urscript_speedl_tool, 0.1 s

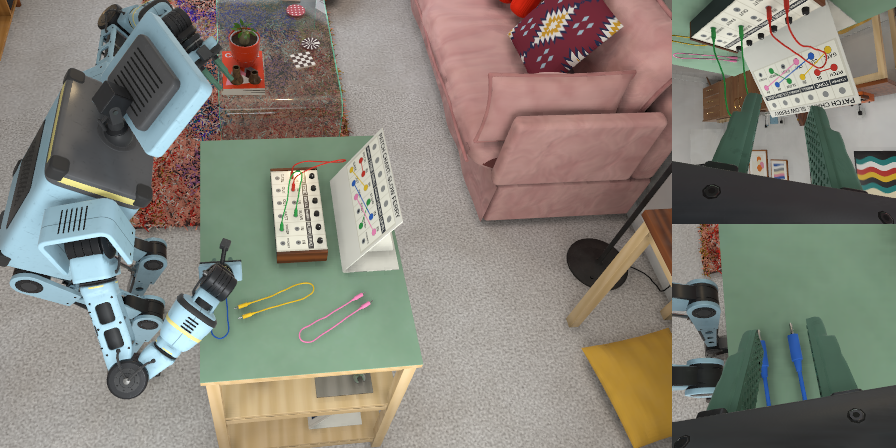R -193 1528 965, -7 68 73, 99 -2 12, 34. L -223 1284 1435, 67 59 -44, 68 -25 70, 34. Base. Camera 2350, 7 81 59, 100 -8 0

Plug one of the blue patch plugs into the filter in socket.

speedl(in_tool([-0.024, -0.004, 0.024, 0.03, -0.02, 0.00]), a=5) # right
rq_move(177) # right
speedl(in_tool([0.028, -0.049, -0.048, 0.17, -0.05, -0.69]), a=5) # left
rq_move(177) # left
set_base([0.000, 0.000, 0.00])
